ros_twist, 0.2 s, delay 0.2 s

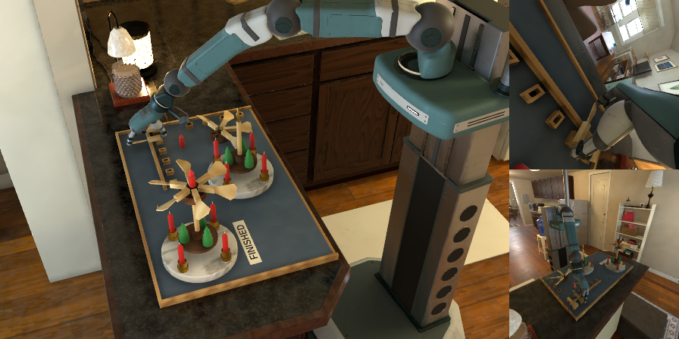R 686 -411 957, -9 -35 -93, 99 -10 -6, 62, tips 15 -5 124, 15 99 125, 6 43 75. Base. Camera 955 994 2008, -31 -70 -65, -91 41 -1

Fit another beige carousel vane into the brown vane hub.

twist: {linear: {x: 0.000, y: 0.000, z: 0.000}, angular: {x: 0.00, y: 0.00, z: 0.00}}
gripper: {position: 0.041}
thumb: {thumb_x: 0.000, thumb_y: 0.036, thumb_z: 0.003}
index: {index_x: 0.000, index_y: -0.034, index_z: 0.003}
middle: {middle_x: 0.000, middle_y: 0.000, middle_z: 0.000}
cmd_vel: {linear: {x: 0.000, y: 0.000}, angular: {z: 0.00}}
